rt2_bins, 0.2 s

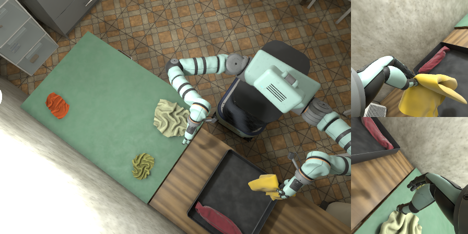R 601 -206 134, 0 0 -100, 100 9 0, 51, tips 13 7 105, 18 71 105, 3 71 105. L 597 228 244, 23 0 -97, -97 0 -23, 0, tips 13 -27 105, 18 -38 104, 3 -39 105. Base. Camera 785 -148 1245, -20 -15 -97, -57 82 -1

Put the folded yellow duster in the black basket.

0 128 128 128 128 128 128 94 128 128 128 128 128 128 128 128 128 124 129 117 128 132 128 255 128 128 128 128 128 128 128 128 128 128 128 128
